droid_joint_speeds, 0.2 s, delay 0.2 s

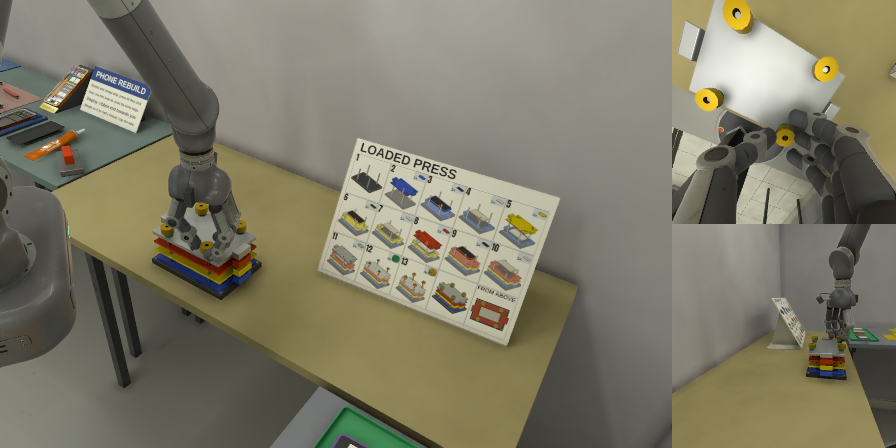R joints -66 35 -33 130 35 30 22, 387 232 123, 1 -2 -100, 86 -51 2, 23, tips 0 -22 176, 30 14 177, 0 24 178, -30 15 177. Torso joints 856. Base. Camera 231 -630 794, 37 72 -58, 91 -41 7

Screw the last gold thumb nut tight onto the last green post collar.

[-0.40, 0.27, -0.49, -0.02, 0.48, 0.36, 1.42, 0.95, 0.000, 0.000, 0.000, 0.000, 0.000, 0.000, 0.000, 0.000, 0.000, 0.000, 0.000, 0.000, 0.003, 0.000, 0.000, 0.00]
